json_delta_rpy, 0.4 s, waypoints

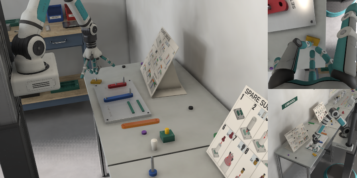R 374 308 77, 0 -1 -100, -43 90 -1, 18, tips 0 -17 145, 109 -35 133, 10 13 146, -11 14 146, -112 -36 130. Base. Camera 157 -1525 803, 21 88 -42, 96 -26 -7

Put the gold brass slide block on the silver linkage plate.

{"arm": {"position": {"x": 1.6, "y": 9.1, "z": -18.9}, "rotation": {"roll": 0.4, "pitch": 0.3, "yaw": 1.5}, "grip": 0.14, "thumb": {"thumb_x": 0.0, "thumb_y": -1.9, "thumb_z": 1.4}, "index": {"index_x": 3.6, "index_y": -1.2, "index_z": -3.4}, "middle": {"middle_x": 1.5, "middle_y": 1.5, "middle_z": 1.4}, "ring": {"ring_x": -0.8, "ring_y": 0.7, "ring_z": 1.6}, "little": {"little_x": -0.9, "little_y": -0.7, "little_z": -0.5}}, "base": {"forward": 0.1, "left": 0.0, "turn_left": 0.0}}
